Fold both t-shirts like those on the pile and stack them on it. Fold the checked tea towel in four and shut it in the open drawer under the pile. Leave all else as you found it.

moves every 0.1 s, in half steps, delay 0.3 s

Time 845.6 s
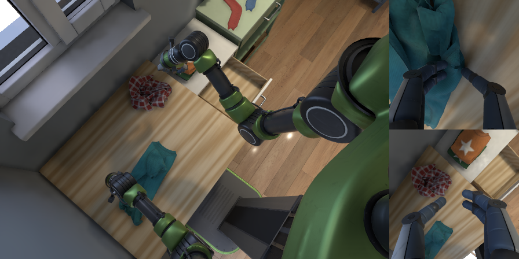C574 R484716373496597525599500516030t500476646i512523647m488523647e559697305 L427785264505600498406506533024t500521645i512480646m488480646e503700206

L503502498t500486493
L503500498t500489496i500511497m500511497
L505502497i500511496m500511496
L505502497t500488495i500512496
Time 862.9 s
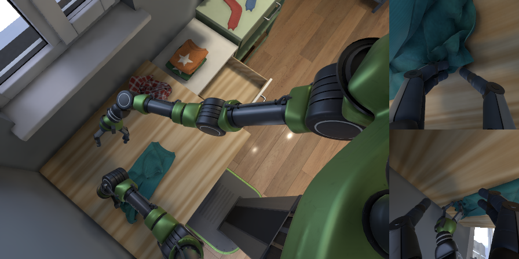C574 R417754307481588457590533528090t500446646i512553646m488553646e521681309 L420785258506600503410506457016t500516643i512483645m488483645e495699212

L508502502t500496500i500502501m500504500
L508502502t500496500i500502501m500504500
L507502503t500495500i500502501m500505500
L507502503m500505500
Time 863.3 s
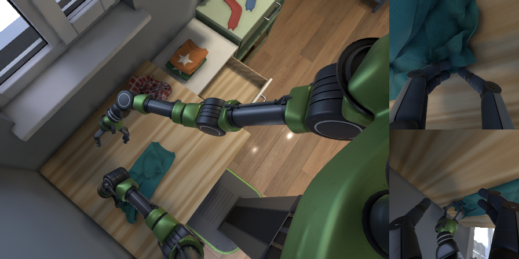C574 R417754307481588457590533528090t500446646i512553646m488553646e521681309 L421784258505600503410506457011t500515645i512487645m488487647e496699212

L506502501t500495500i500502501m500505500
Lt500495500m500505500
Lt500495500i500502502m500505500
L502504499t500494500m500505500
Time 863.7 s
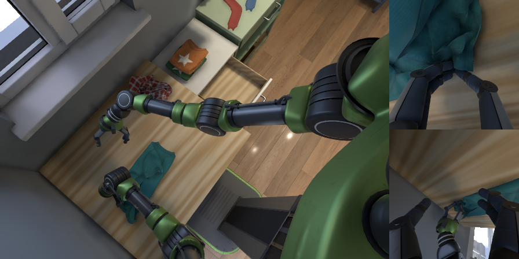C574 R417754307481588457590533528090t500446646i512553646m488553646e521681309 L421785259505600503410506457002t500511646i512491645m488492647e496699211

Lt500494499i500502501m500506499
Lt500494499i500504500
L503506498t500491496i500504499m500506497
Lt500482490i500511495m500514493
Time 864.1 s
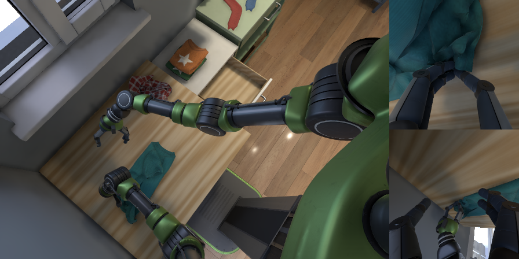C574 R417754307481588457590533528090t500446646i512553646m488553646e521681309 L421784259505600503410506457000t500507646i512493646m488496647e496699211

Lt500474483i500518491m500521488
Lt500474483i500518491m500521488
Lt500476485
hold
L499490498
